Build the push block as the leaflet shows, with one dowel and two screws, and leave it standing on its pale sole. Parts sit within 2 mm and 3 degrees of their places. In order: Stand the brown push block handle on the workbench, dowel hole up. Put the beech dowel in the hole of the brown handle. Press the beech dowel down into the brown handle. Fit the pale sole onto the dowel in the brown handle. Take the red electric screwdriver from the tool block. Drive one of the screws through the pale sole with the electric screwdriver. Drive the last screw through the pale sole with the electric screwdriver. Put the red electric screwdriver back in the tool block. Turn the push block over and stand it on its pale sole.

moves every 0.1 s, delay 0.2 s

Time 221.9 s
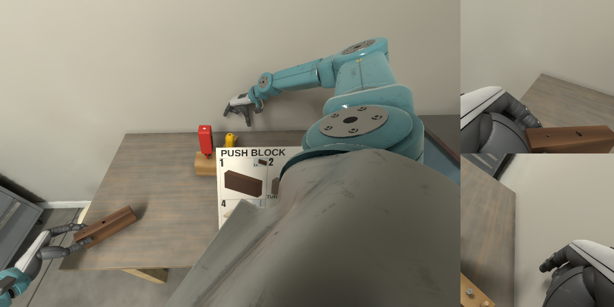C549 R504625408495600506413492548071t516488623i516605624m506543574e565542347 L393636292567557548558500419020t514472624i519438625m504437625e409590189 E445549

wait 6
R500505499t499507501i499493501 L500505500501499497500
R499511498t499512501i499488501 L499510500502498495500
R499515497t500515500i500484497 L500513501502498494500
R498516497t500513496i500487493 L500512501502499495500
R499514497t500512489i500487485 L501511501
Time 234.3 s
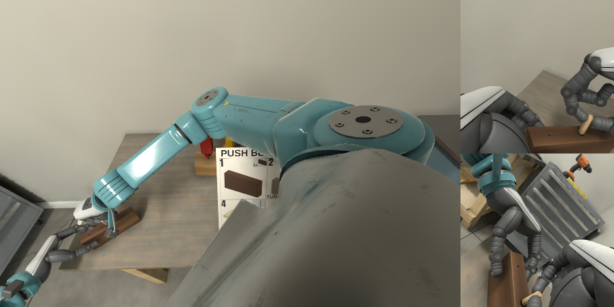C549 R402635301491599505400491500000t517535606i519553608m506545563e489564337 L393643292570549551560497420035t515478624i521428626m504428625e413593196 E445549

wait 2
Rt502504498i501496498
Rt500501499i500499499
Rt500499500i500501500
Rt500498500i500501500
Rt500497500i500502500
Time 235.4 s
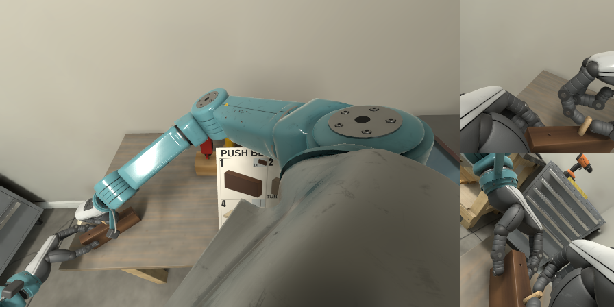C549 R402636301491599505400491500003t517532606i519556608m506545563e489565337 L393643292570549551560497420035t515478624i521428626m504428625e413593196 E445549

Rm500499507
Rt500501500m500500505
Rm500501504
hold
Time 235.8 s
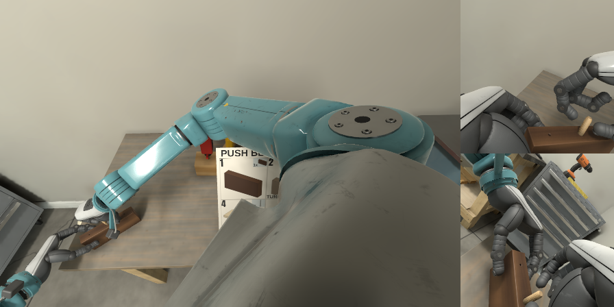C549 R402636301491599505400491500011t517528607i518565608m506543571e489565337 L393643292570549551560497420035t515478624i521428626m504428625e413593196 E445549

hold
R500493500 L498501498500499502500
R500486500 L497503496499499504500
R500482500 L496505494498499504500
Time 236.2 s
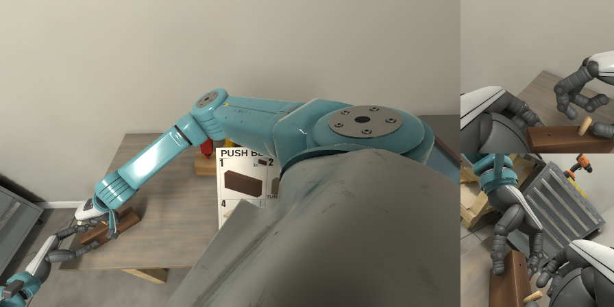C549 R403636301491599505400491500012t517528607i518566608m506544574e489565337 L393643292570549551560497420035t515478624i521428626m504428625e413593196 E445549

R500482500e499487505 L496505494498500504500
R500483500 L496505494498500504500
R500485500 L496504495498500504500
L498503497
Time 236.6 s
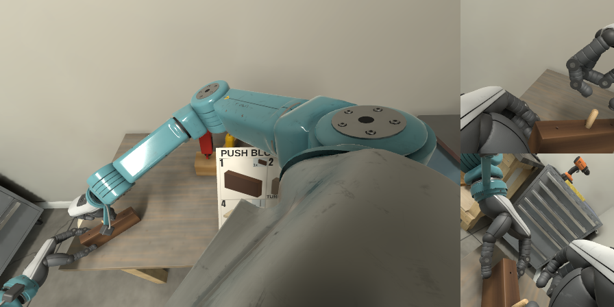C549 R402628301491599505400491500012t517528607i518566608m506544574e489561338 L391645290567555551561499421035t515478624i521428626m504428625e412593193 E445549

R500497500
hold
hold
Rt504502501i499503502m500500501
Rt525514502i499517509m499499515
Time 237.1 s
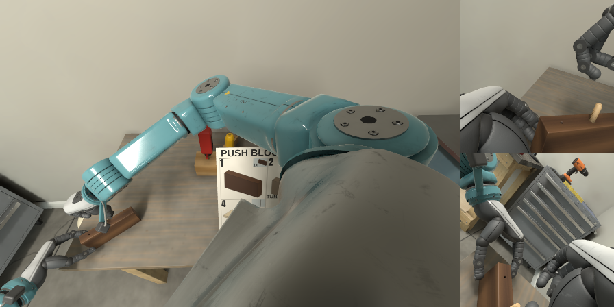C549 R403625301491599505400491500012t517528607i518566608m506544574e489558339 L390646289565557550561500421035t515478624i521428626m504428625e412593192 E445549

Rt543532495i501551506m497529546
Rt544549482i504567491m497581545
Rt524557470i507554485m499603516
Rt498551468i508528485m501581488
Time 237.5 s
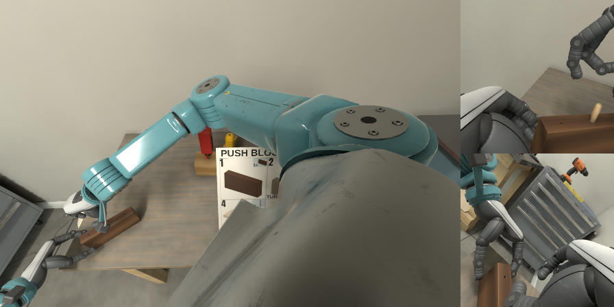C549 R403625301491599505400491500014t549546608i517598618m505552606e489558339 L390646289565557550561500421035t515478624i521428626m504428625e412593192 E445549

Rt488532479i506510492
Rt491512491i504507494m501511491
Rt493503501m500507493
R498500502500503500500t497501501
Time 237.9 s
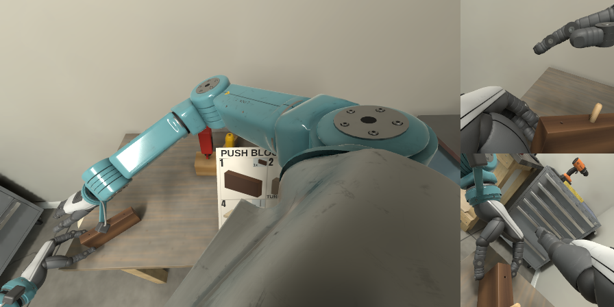C549 R403625301491599505400491500026t560603574i525639601m505648608e488558339 L390646289565557550561500421035t515478624i521428626m504428625e412593192 E445549

R494500505499509499500
R489500507499515498500i500501499
R484499510499521497500t501499500m500500499
R481499511499525496500t501500500i500501499e478501481
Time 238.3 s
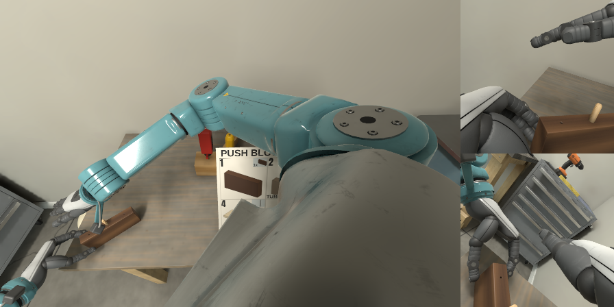C549 R401625302492600505401491506030t556604574i527644597m505653603e488559338 L390646289565557550561500421035t515478624i521428626m504428625e412593192 E445549

R480499512498526496500t499500500i500501499e476500479
R480499513498527496500e476500476
R480499513499527496500
R482504512500525499500
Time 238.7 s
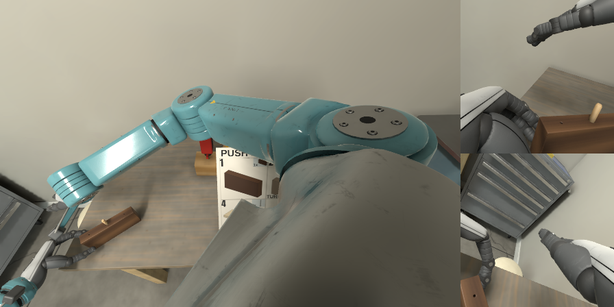C549 R393625307500600503410498543030t556604574i527645596m505653602e480560331 L390646289565557550561500421035t515478624i521428626m504428625e412593192 E445549

R485513510503523505500
R490524508507517512500t501500500
R496534503511509518500
R501541499512502520500e508529488
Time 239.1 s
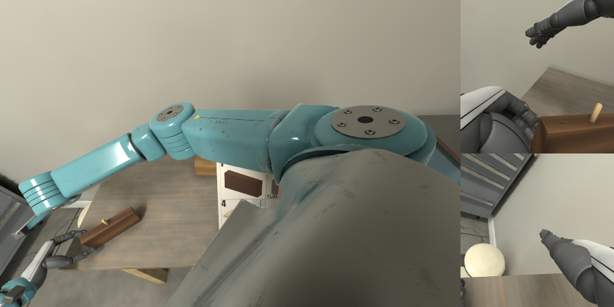C549 R386628312499600505431496572030t555604574i527645595m505653602e471562320 L390646289565557550561500421035t515478624i521428626m504428625e412593192 E445549

R503541498511499518500
R502535498508499513500
R501526498504499506500
R500517500
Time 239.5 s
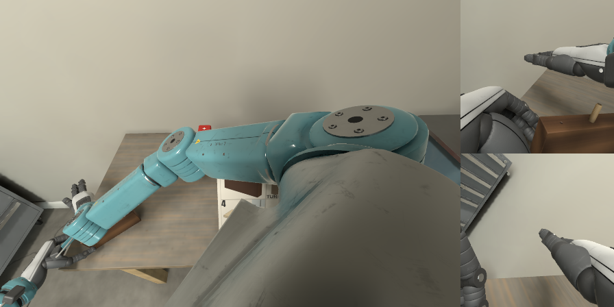C549 R386644312474594520439468572030t556604574i527645595m505653602e473573313 L390646289565557550561500421035t515478624i521428626m504428625e412593192 E445549

R500513500
R500511500
R500514500
R500513501e503511490
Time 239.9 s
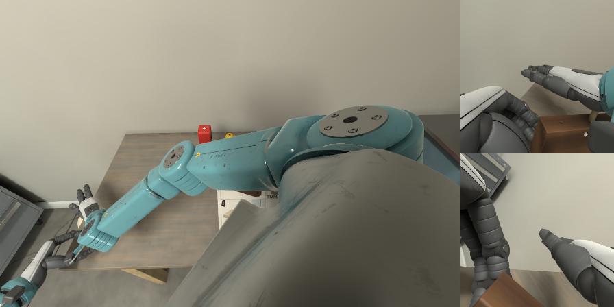C549 R385650312472593522439465571030t556604574i527645595m505653602e473578308 L390646289565557550561500421035t515478624i521428626m504428625e411593192 E445549

Re504510492
R501510501
hold
hold
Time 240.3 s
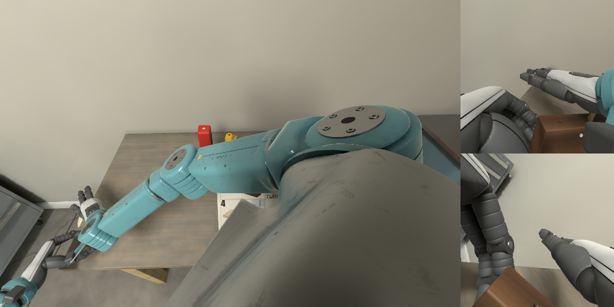C549 R385652312473594520438467571030t556604574i527645595m505653602e474580307 L390646289565557550561500421035t515478624i521428626m504428625e411593192 E445549

R501513500
R501516500
R502518499
R502520499e504514481
R502521499e505516479
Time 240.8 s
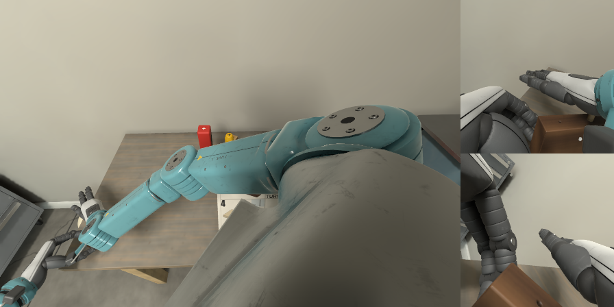C549 R385653312473594519438468571030t556604574i527645595m505653602e474580307 L390646289565557550561500421035t515478624i521428626m504428625e411593192 E445549

R503522499
R503522500
hold
hold
